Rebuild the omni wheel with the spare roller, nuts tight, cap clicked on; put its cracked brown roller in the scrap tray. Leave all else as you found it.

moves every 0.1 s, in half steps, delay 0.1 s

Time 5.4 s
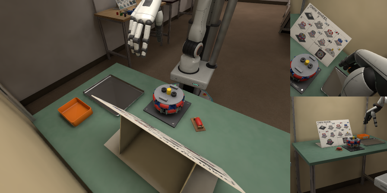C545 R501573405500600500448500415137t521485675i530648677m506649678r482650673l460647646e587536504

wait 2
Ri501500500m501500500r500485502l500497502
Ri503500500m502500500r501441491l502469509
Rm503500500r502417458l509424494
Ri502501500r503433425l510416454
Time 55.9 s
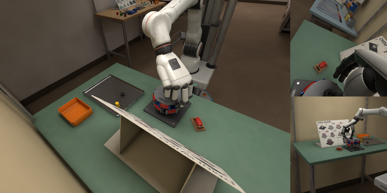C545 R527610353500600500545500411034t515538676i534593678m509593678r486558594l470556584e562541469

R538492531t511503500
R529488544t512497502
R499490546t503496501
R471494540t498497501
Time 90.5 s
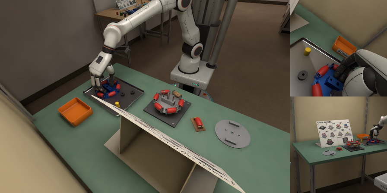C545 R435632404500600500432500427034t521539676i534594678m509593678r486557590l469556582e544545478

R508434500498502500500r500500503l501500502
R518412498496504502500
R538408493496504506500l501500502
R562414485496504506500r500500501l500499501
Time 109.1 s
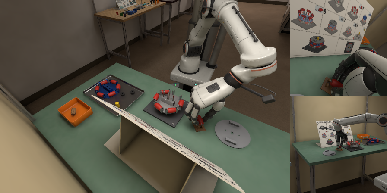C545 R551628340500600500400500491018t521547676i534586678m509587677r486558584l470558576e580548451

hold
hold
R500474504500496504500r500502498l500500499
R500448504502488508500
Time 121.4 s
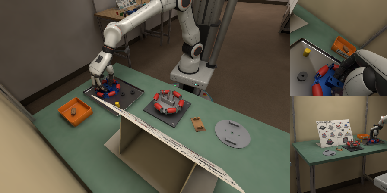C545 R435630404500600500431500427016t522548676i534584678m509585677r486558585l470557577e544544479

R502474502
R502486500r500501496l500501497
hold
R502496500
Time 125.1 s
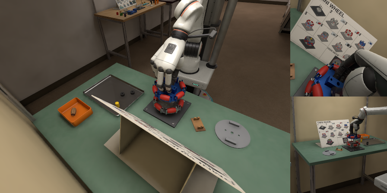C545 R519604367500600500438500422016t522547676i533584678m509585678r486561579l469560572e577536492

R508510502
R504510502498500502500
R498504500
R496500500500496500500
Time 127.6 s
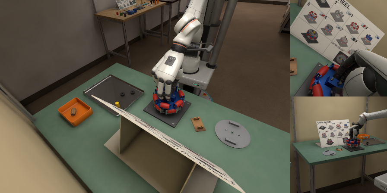C545 R519617367499600498437498422016t521547676i533584678m509585678r486561579l469560572e577536491

Ri500501500m500501500
Rt500499500i500502500m500502500
Rt500499500i500502500m500502500
Rt500498500i500503500m500503500
Rt501493500i500508500m500507500r500498505l501498504
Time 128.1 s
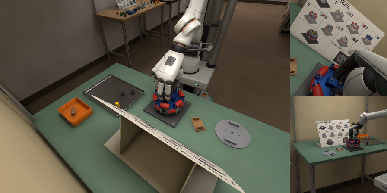C545 R519617367499600498437498422023t521544676i534587679m509588678r486561579l469560572e577536491

Rt501495500l500498504
Rt500498500r500496506l501497508
Rr500499507l500499505
R500486502r500499506l500500504
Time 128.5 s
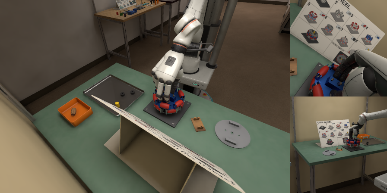C545 R519617367499600499437498422034t521539676i534594679m509594678r486557587l469556580e577536491

R500466502r500501505l501500502
R510446496t500498500i500502499m500502499r500500503l501500502
R530436482500498500500r500500503l501500502
R555444469500496500500t500495500i500505500m500504500l500500502
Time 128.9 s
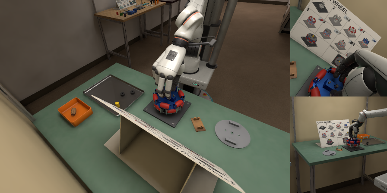C545 R521609366499600498437498422036t521538676i534595678m509595678r486557592l469557582e577536492

R575464457500496500500t500490500i500509500m500509500l500499502
R583486451t500495500i500505500m500505500
R587496447500496500500t500492500i500507500m500508500l501499501
R587498447t501497500i500503500m500503500
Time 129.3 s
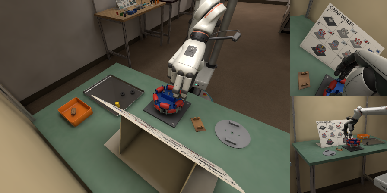C545 R540603355498600498440498420053t521530676i534603678m509604678r486557594l469556585e577536487

R587498449500496498500t501492500i500508500m500508500
R587500449500496498500t500489500i500511500m500511500
R585500449500496498500t500484500i500515500m500515500
R585504449498496498500t500483500i500516500m500516500
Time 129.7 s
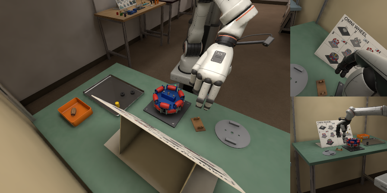C545 R559603343498600499441498419079t521517677i534617678m509617678r486557594l470555585e578538478

R585512449498496498500t500483500i500516500m500516500
R581526453500496498500
R575542455500496498500
R561558465498496498500
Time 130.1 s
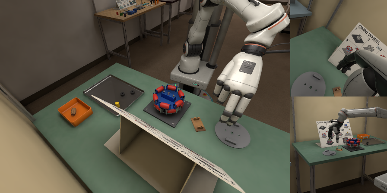C545 R577609332498600500444499417112t521500677i534632678m509633678r486557594l470555585e582541466

R544574475498496498500
R526572486498496498500
R510560494
R502536500498498498500
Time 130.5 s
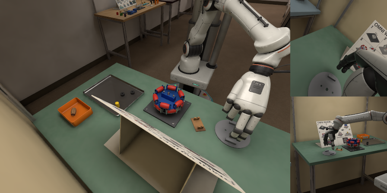C545 R584624328499600500445499416112t521500677i534633678m509633678r486557594l470555585e584543460

R498514504
R498500504
R498496504498500500500
hold
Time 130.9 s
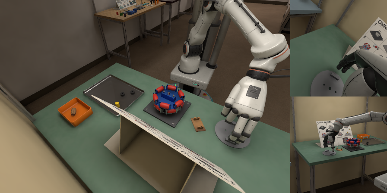C545 R584626328499600499446499416112t521500677i534633678m509633678r486557594l470555585e584543461

R500498502
R500506502t500501500i500499500m500499500
R500520502
R500528502t500501500
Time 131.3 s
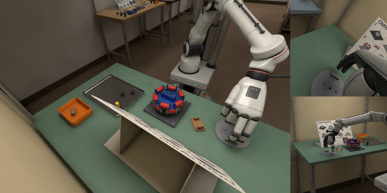C545 R584627328499600499446499416111t521500677i534632678m509632678r486557594l470555585e584543461

R500528502
R500524502
R498524502
R498518502
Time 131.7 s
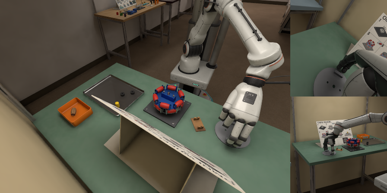C545 R584634328499600499446499416110t521501677i534632678m509632678r486557594l470555585e584544459

hold
hold
hold
Rt500506500i500495500m500495500
hold
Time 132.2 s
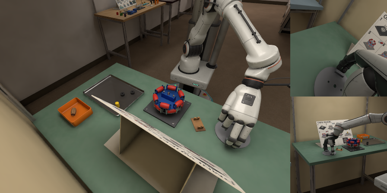C545 R584635328499600498446498416108t521502676i534630678m509631677r486557594l470555585e584544459

Rt500501500i500495500
Rt500506501
Rt501519501i499492501m500492500r500500497l500501497
Rt502532499i499486500m500486499r500500496l501500496
R500498504t502535498i499484500m500484499r500500496l501501496
R500494502i499483500r500500496l501501496
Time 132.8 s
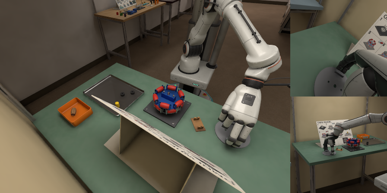C545 R584635328499600499446498416103t521504677i534628678m509628677r486557591l470556581e584544459

R500484502m499483499r500500496
R500470502r500501496l500501497
R498468502r500501496l500501497
R498482502
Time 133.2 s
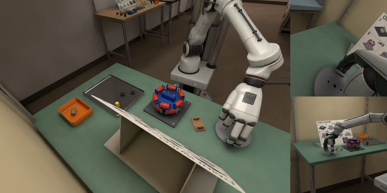C545 R584632328499600499446498416102t521505677i534628678m509628678r486557586l470557577e584544460

Rt501534498r499501496l500501497
R500496502
hold
Rr500502498l500501498
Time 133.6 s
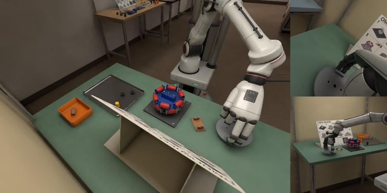C545 R584631328499600499446499416102t521505677i534628678m509628678r486558582l469559574e584544460

R500492502
R498472504
R494448506500502500500r500502499
R484422512
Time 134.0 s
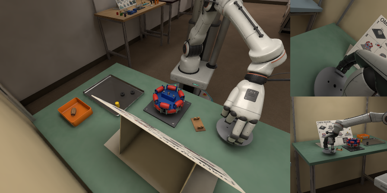C545 R584627328499600499446499416102t521505677i534628678m509628678r486560580l469560572e584543461

R472410520500504500500
R451410531
R433424541500504500500
R419444551
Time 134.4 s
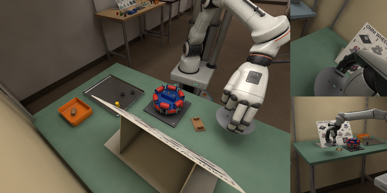C545 R576609333499600498444498417102t521505677i534628678m509628678r486561579l469560572e581540469

R415464555502504500500
R409480559502504500500
R407488557
R405494559500504502500
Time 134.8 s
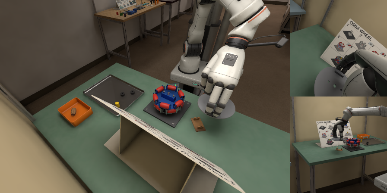C545 R557603344500600499442499419102t521505677i534628678m509628678r486561579l469560572e578537480

R407496559
R407498559502504500500
R407498559502506500500
R409496557
